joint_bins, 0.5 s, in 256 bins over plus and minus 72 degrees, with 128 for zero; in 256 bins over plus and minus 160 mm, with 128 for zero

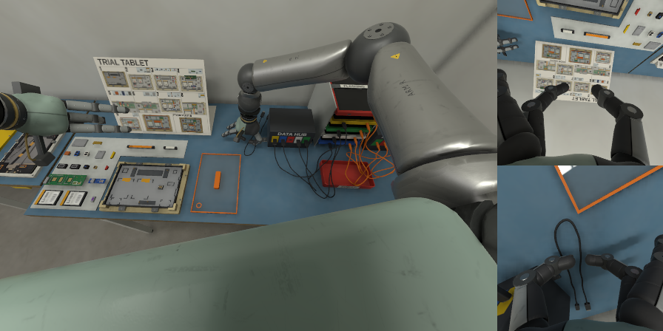R joints 92 18 -117 82 -61 4 101, 573 -92 32, 4 4 -100, 58 81 5, 13, tips 0 -16 129, 23 103 129, 0 14 130, -23 103 129. L joints 144 80 -123 137 -71 -6 46, 499 325 322, 59 -11 -80, 17 99 -1, 34, tips 0 27 145, 23 -102 129, 0 -25 147, -23 -102 129. Torso joints 791. Base. Camera 119 -10 659, 47 -9 -88, -19 -98 0

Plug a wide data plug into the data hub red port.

126 127 128 126 129 127 128 25 128 128 128 128 128 128 128 128 128 128 128 128 128 128 128 128 128 128 128 69 128 128 128 128 128 128 128 128 128 128 128 128 128 128 128 128
